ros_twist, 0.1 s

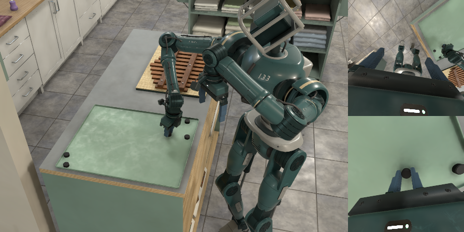R 362 -270 23, 9 -18 -98, -91 -41 -1, 25. L 398 123 446, 0 0 -100, 0 -100 0, 110. Base. Camera 1030 1013 1297, -37 -68 -63, -87 49 -1

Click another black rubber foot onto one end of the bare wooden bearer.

right_twist: {linear: {x: -0.016, y: -0.084, z: 0.141}, angular: {x: -0.03, y: -0.03, z: 0.18}}
right_gripper: {position: 0.000}
left_twist: {linear: {x: 0.000, y: 0.000, z: 0.000}, angular: {x: 0.00, y: 0.00, z: 0.00}}
left_gripper: {position: 0.110}
cmd_vel: {linear: {x: 0.000, y: 0.000}, angular: {z: 0.00}}
